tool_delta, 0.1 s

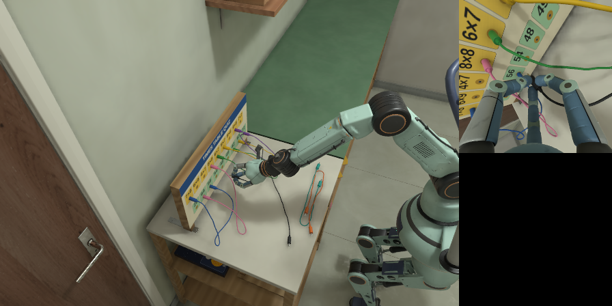R -33 1067 856, -68 66 33, 60 75 -28, 10, tips 0 -15 147, 11 1 144, -12 1 145. Base. Camera 1198, -4 73 68, 100 6 0

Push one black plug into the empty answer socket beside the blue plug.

R501497541501500500490t500500500i485498492m516498492
